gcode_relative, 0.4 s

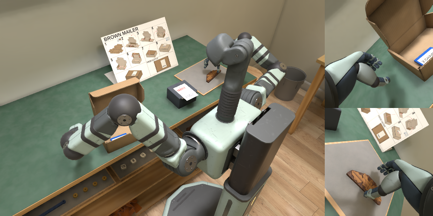R 429 -451 865, 0 1 -100, 99 16 0, 70, tips 13 -2 104, 18 80 106, 4 80 105, -11 81 102. L 451 372 911, 12 -26 -96, -93 31 -20, 40, tips 12 -13 104, 17 -66 105, 3 -65 105, -10 -65 103. Base. Camera -259 632 1753, 51 -51 -70, -70 -72 1

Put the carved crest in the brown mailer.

T1 G91 G1 X1.4 Y-9.4 Z-14.0 A0.0 B-0.1 C-0.3 S70.3
T2 G91 G1 X0.0 Y-0.4 Z0.2 A0.0 B0.0 C0.0 S39.4
